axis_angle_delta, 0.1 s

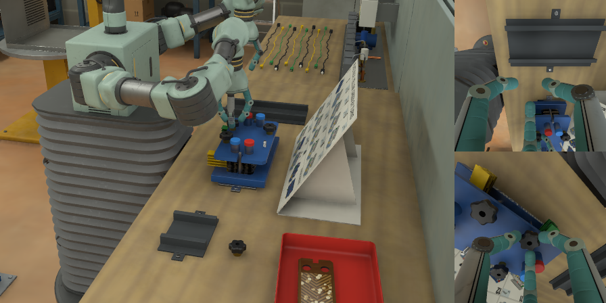R 399 -97 109, 3 4 -100, -15 99 4, 32, tips 0 -25 147, 19 12 147, -22 12 147. L 370 164 175, 0 -1 -100, 86 51 0, 43, tips 0 29 147, 26 -15 146, -25 -15 146. Base. Camera 687 -1395 692, -20 87 -46, 97 23 1

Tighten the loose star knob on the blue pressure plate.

right position: 0.1 0.1 0.6; rotation: -0.03 -0.05 1.00 26.1; gripper: 3.8; thumb: 0.0 -0.4 -0.1; index: 0.4 0.2 -0.1; middle: -0.4 0.2 -0.1
left position: 0.0 0.0 0.0; gripper: 4.4; thumb: 0.0 0.1 0.0; index: 0.0 0.0 0.0; middle: 0.0 0.0 0.0
base: 0.0 0.0 0.0
